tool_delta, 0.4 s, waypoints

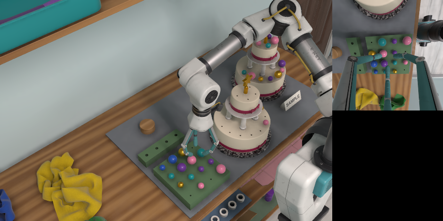R 64 1016 809, -5 100 3, 12 3 -99, 40, tips 0 -27 200, 23 14 199, -23 13 199. Camera 1158, -3 71 70, 100 4 0

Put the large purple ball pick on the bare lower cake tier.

R446511539500499500499t500501500i500500500m501500500
